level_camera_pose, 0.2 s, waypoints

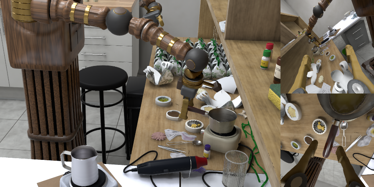R 164 588 1093, -6 96 28, -39 24 -89, 55. L 48 445 1613, -14 16 -98, -90 38 19, 100. Camera 704, 0 44 90, 100 -1 0
R541647523494596528461524411055 L512611653486516402410538519100

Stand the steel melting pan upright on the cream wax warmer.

R536640521503597524464523410100
